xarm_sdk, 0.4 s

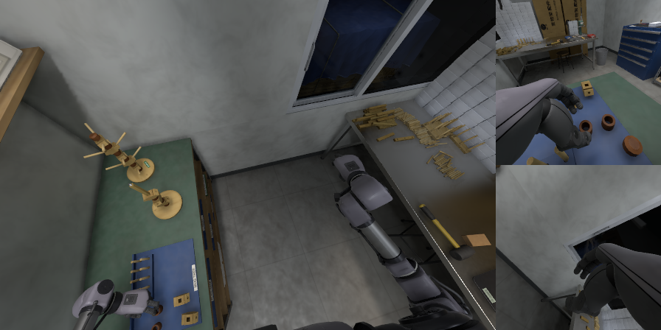R 418 -435 370, 19 -39 -90, 98 6 18, 43, tips 15 18 124, 23 76 125, 5 76 125, -11 40 66, -27 38 59. L 66 449 101, -47 2 -88, -1 100 3, 44, tips 15 -18 124, 23 -76 125, 5 -76 125, -11 -40 66, -27 -38 60. Base. Camera 221 -13 985, 43 -9 -90, -21 -98 0
right.set_servo_cartesian([418.2, -434.9, 370.3, 169.0, 23.1, 89.3])
right.set_gripper_position(383)
right.move_thumb(15.0, 17.6, 124.1)
right.move_index(23.1, 76.2, 125.2)
right.move_middle(5.0, 75.5, 125.1)
right.move_ring(-11.3, 39.7, 65.6)
right.move_little(-27.1, 37.9, 59.2)
left.set_servo_cartesian([65.8, 448.7, 101.3, 178.1, -27.8, -178.5])
left.set_gripper_position(385)
left.move_thumb(14.8, -17.5, 124.2)
left.move_index(23.1, -76.1, 125.5)
left.move_middle(5.0, -75.9, 125.2)
left.move_ring(-11.3, -39.9, 66.1)
left.move_little(-27.0, -37.5, 59.6)
base.move(0.0, 0.0, 0.0)

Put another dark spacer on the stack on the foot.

right.set_servo_cartesian([418.3, -434.8, 370.2, 169.0, 23.0, 89.3])
right.move_thumb(14.9, 17.7, 124.1)
right.move_index(23.4, 75.8, 124.9)
right.move_ring(-11.5, 40.5, 64.9)
right.move_little(-27.4, 37.8, 59.3)
left.set_servo_cartesian([30.4, 436.3, 79.9, 180.0, -28.1, -187.3])
left.move_thumb(14.8, -17.3, 124.2)
left.move_index(23.6, -76.1, 125.5)
left.move_ring(-11.5, -39.7, 65.5)
left.move_little(-27.1, -37.5, 59.6)
